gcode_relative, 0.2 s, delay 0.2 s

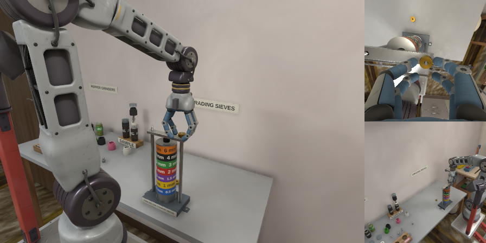R 589 -81 325, 0 0 -100, 15 -99 0, 31, tips 18 -23 146, 18 24 147, -18 22 146, -18 -22 146. Base. Camera 6 -414 599, 83 46 -32, 49 -87 3

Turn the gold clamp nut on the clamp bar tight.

G91 G1 X5.9 Y-4.2 Z0.1 A0.0 B0.0 C25.0 S30.4
M100 (ring) 0.0 -1.0 0.1
